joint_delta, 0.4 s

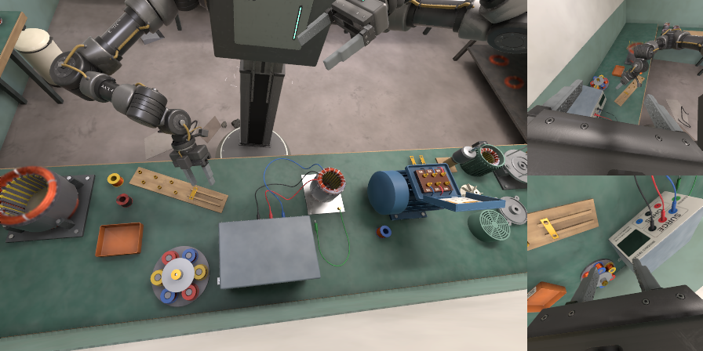R joints 62 46 -71 122 -62 -38 158, 531 -185 219, 52 33 -79, 8 90 44, 60. L joints 116 45 -56 142 -64 7 -51, 391 83 625, 43 -75 -50, -90 -32 -29, 110. Torso joints 819. Base. Camera 823 -40 946, -41 7 -91, -3 100 9

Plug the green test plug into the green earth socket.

R499499500500500499500500 L500501501501500501500500 B512499379
